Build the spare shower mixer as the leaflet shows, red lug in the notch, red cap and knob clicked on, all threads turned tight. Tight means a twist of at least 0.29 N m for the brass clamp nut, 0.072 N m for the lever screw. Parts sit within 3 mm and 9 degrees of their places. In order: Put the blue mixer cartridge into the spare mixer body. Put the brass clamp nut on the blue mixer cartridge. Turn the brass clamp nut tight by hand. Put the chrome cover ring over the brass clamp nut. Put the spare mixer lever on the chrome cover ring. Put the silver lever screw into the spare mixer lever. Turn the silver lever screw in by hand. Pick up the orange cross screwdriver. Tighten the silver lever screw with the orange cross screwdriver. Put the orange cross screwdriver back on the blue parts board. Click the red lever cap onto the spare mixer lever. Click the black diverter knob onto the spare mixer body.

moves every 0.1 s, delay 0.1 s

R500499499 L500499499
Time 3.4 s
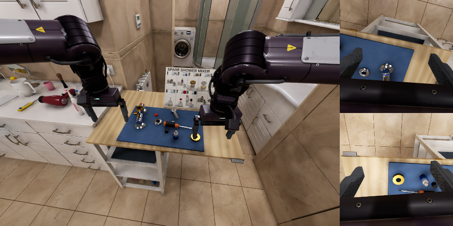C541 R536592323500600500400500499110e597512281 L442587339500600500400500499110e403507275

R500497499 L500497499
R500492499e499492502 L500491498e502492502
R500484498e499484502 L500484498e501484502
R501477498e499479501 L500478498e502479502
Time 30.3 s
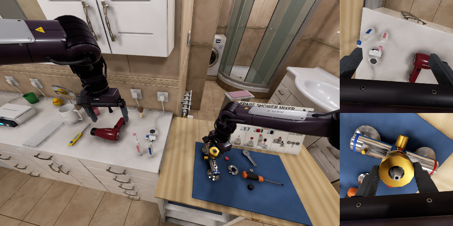C541 R560657346500600500459500591055e602552295 L442587339500600500400500499110e402507275

R499503499
R500502499
hold
R500500498
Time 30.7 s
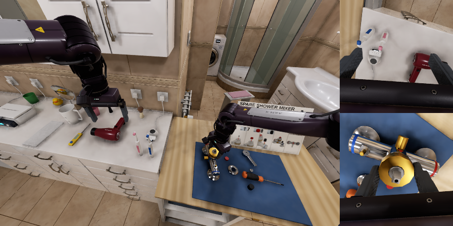C541 R560658346500600500459500591055e601553295 L442588339500600500400500499110e402507275

hold
hold
R500500499
R500501499
R500502499
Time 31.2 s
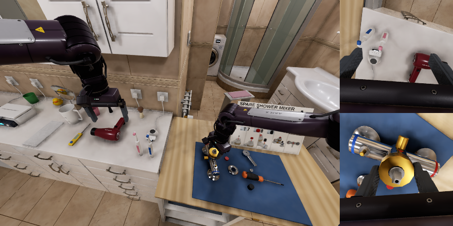C541 R560658346500600500459500591055e601553295 L442587339500600500400500499110e402507275

R500502499
R500503499
hold
hold
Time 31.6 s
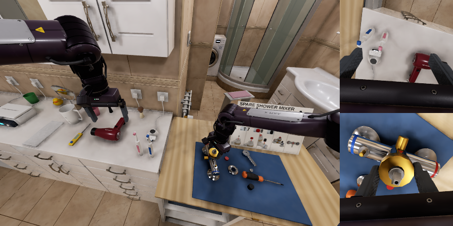C541 R560659346500600500459500591055e601553296 L442587339500600500400500499110e403507276

hold
R500504499500503501500
R500504499500521501500
R500504499500542501500
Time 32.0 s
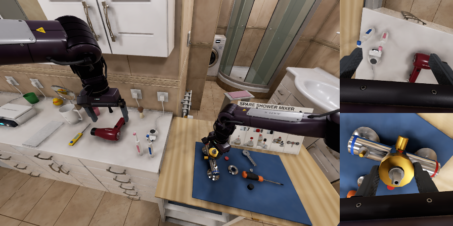C541 R560659346500600500464500593055e601553296 L442588339500600500400500499110e403507276

R500504499500550501500
R500504499500552501500
R500504499500552501500
R500504499500552500500e500509499
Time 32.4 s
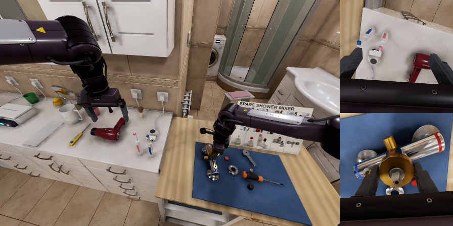C541 R560659346500600500538500593055e602558295 L442588339500600500400500499110e403507276

R500504499500552500500e500509499
R500504499500552500500e500510499
R501504499500552500500e500510499
R501504499500552500500
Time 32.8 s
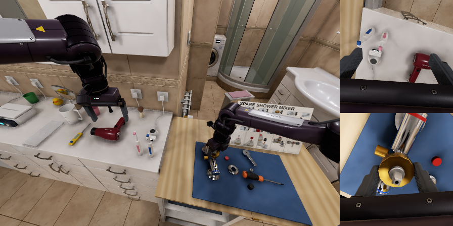C541 R560658346500600500595500530055e604561294 L442587339500600500400500499110e403507276

R501504499500553500500
R501504499500553500500
R501504499500552500500
R501504499500552500500
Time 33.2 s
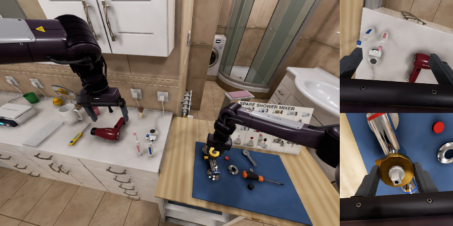C541 R560658346500600500593500462055e604565293 L442587339500600500400500499110e403507276

R501504499500553500500e498508500
R501504499500553500500e498499502
R501504499500552500500e498500502
R501504499500552500500e498504501
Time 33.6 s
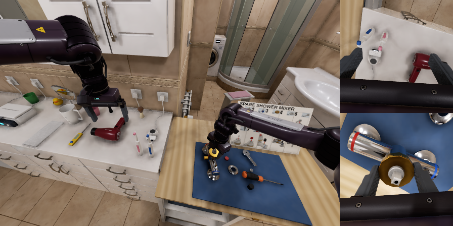C541 R560659346500600500538500407055e604566293 L442587339500600500400500499110e403507276

R501504499500552500500e498502501
R501503499500552500500e497501503
R501503499500552500500
R501503499500552500500e497501503
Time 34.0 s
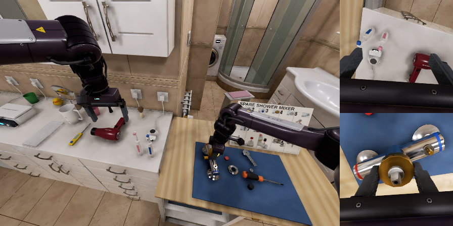C541 R560659346500600500462500408055e605566292 L442587339500600500400500499110e403507276

R501503499500553500500
R501503499500552500500e497502502
R501503499500552500500e497501502
R501503499500552500500
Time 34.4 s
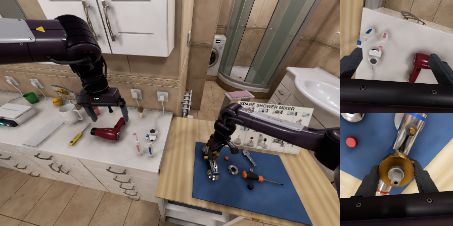C541 R560659346500600500407500462055e605567292 L442587339500600500400500499110e403507276

R501503499500552500500
R501503499500549500500e498506501
R501503499500531500500
hold
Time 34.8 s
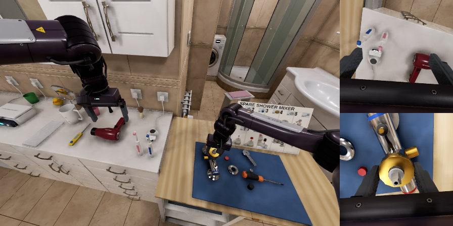C541 R560659346500600500406500533055e605568292 L442587339500600500400500499110e403507276

hold
R501503499500501500500
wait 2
R500499499
hold
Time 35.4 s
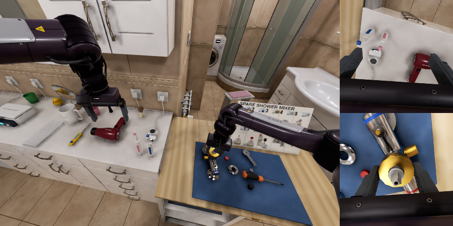C541 R560659346500600500407500537055e605569292 L442587339500600500400500499110e403507276

hold
hold
hold
hold
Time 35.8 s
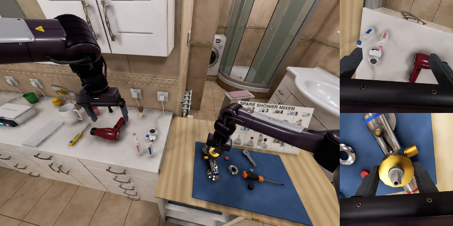C541 R560659346500600500407500537055e605569291 L442587339500600500400500499110e403507275

hold
hold
R500499498500500500513
hold
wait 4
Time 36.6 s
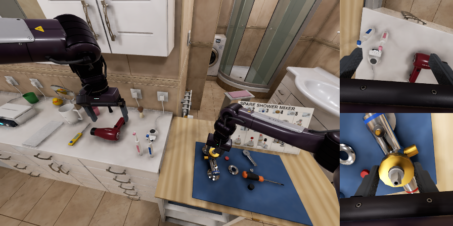C541 R560659346500600500407500537067e605568291 L442587339500600500400500499110e402507275

hold
R500501500500485500500
R500502500500462500500
R500502499500447500500
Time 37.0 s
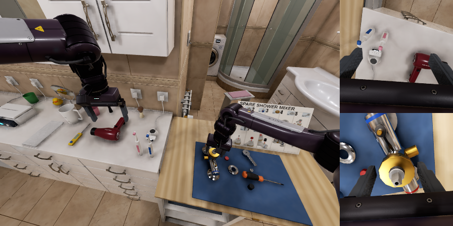C541 R560659346500600500404500528068e605568291 L442587339500600500400500499110e402507275

R500501498500443500500e497492504
R500499499500443500500
R500499499500443500500
R500499499500443500500
